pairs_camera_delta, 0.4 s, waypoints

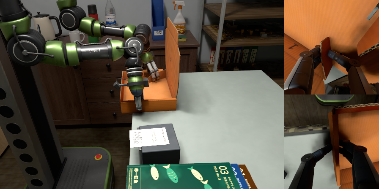R -10 50 890, 10 77 63, -4 -63 77, 5, tips 0 -5 143, 12 17 147, -12 18 147. L 63 -87 1143, 37 91 19, -27 -10 96, 0, tips 0 -2 139, 12 -15 149, -12 -12 148. Base. Camera 526, -4 -86 -51

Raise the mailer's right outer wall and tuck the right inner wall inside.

R: position x=+2 y=-27 z=-9 rotation rx=-6.8 ry=+0.5 rz=-0.7 grip=+7 thumb thumb_x=+0 thumb_y=-8 thumb_z=+0 index index_x=+0 index_y=+5 index_z=-1 middle middle_x=+0 middle_y=+5 middle_z=-1 | L: position x=-2 y=+9 z=+5 rotation rx=+1.1 ry=-0.3 rz=+0.8 thumb thumb_x=+0 thumb_y=-12 thumb_z=-6 index index_x=+0 index_y=+28 index_z=-13 middle middle_x=+0 middle_y=+25 middle_z=-12 | base forward=+0 left=+0 turn_left=+0.0
